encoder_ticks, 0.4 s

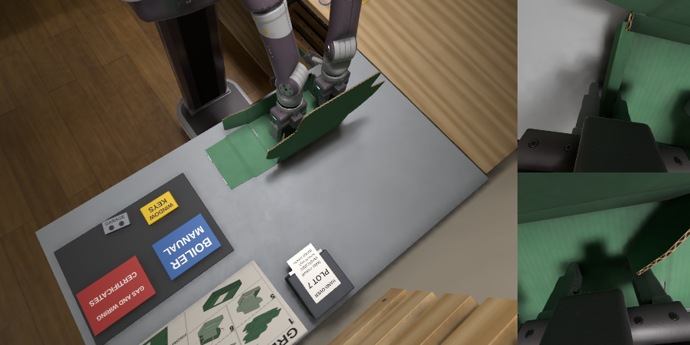R joints -23 62 18 74 -6 21 28, 498 -11 836, 10 0 -100, 1 -100 0, 65. L joints -7 69 -5 100 -17 14 22, 492 151 849, 7 6 -100, -1 -100 -6, 15. Torso joints 798. Base. Camera 777 -340 1607, -26 22 -94, 58 81 3
1785,2755,2254,2889,1978,2282,2372,65,1966,2827,1986,3182,1860,2209,2303,15,798,0,0,2048

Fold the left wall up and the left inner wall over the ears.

1784,2767,2256,2883,1970,2279,2377,65,1965,2833,1983,3170,1855,2218,2311,8,797,0,0,2048
